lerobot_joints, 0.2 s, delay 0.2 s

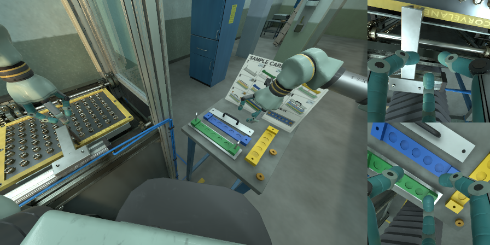R joints 97 49 -88 104 -117 97 -25, 530 -220 160, 20 18 -96, -60 -76 -27, 48, tips 0 -47 147, 22 12 147, -21 12 147. L joints 124 83 -99 110 -135 145 -27, 345 477 229, 0 0 -100, 100 3 0, 32, tips 0 24 147, 21 -12 146, -21 -12 146. Torso joints 398. Base. Head 8 47. Camera 104 12 532, 67 9 -73, 14 -99 0
{"right_j1.pos": 97.1, "right_j2.pos": 49.4, "right_j3.pos": -87.8, "right_j4.pos": 104.4, "right_j5.pos": -116.6, "right_j6.pos": 97.0, "right_j7.pos": -25.3, "right_grip.pos": 34, "right_thumb_x.pos": 0.0, "right_thumb_y.pos": -47.1, "right_thumb_z.pos": 147.0, "right_index_x.pos": 21.5, "right_index_y.pos": 12.4, "right_index_z.pos": 146.5, "right_middle_x.pos": -21.5, "right_middle_y.pos": 12.2, "right_middle_z.pos": 146.8, "left_j1.pos": 123.8, "left_j2.pos": 83.2, "left_j3.pos": -99.1, "left_j4.pos": 110.2, "left_j5.pos": -134.9, "left_j6.pos": 145.1, "left_j7.pos": -27.1, "left_grip.pos": 22, "left_thumb_x.pos": 0.0, "left_thumb_y.pos": 23.9, "left_thumb_z.pos": 146.8, "left_index_x.pos": 20.6, "left_index_y.pos": -11.8, "left_index_z.pos": 146.2, "left_middle_x.pos": -20.7, "left_middle_y.pos": -11.8, "left_middle_z.pos": 146.2, "t1.pos": 398.1, "forward.pos": 0.0, "left.pos": 0.0, "turn_left.pos": 0.0, "pan.pos": 8.0, "tilt.pos": 47.0}

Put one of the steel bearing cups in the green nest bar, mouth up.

{"right_j1.pos": 97.5, "right_j2.pos": 50.1, "right_j3.pos": -87.5, "right_j4.pos": 106.5, "right_j5.pos": -116.9, "right_j6.pos": 97.2, "right_j7.pos": -24.0, "right_grip.pos": 34, "right_thumb_x.pos": 0.0, "right_thumb_y.pos": -47.1, "right_thumb_z.pos": 147.0, "right_index_x.pos": 21.6, "right_index_y.pos": 12.2, "right_index_z.pos": 145.9, "right_middle_x.pos": -21.8, "right_middle_y.pos": 13.0, "right_middle_z.pos": 146.7, "left_j1.pos": 124.8, "left_j2.pos": 84.2, "left_j3.pos": -99.0, "left_j4.pos": 111.4, "left_j5.pos": -135.7, "left_j6.pos": 146.4, "left_j7.pos": -27.9, "left_grip.pos": 23, "left_thumb_x.pos": 0.0, "left_thumb_y.pos": 24.2, "left_thumb_z.pos": 146.9, "left_index_x.pos": 20.9, "left_index_y.pos": -11.8, "left_index_z.pos": 146.3, "left_middle_x.pos": -21.1, "left_middle_y.pos": -11.9, "left_middle_z.pos": 146.3, "t1.pos": 398.1, "forward.pos": -25.7, "left.pos": 8.8, "turn_left.pos": -2.6, "pan.pos": 7.9, "tilt.pos": 47.0}
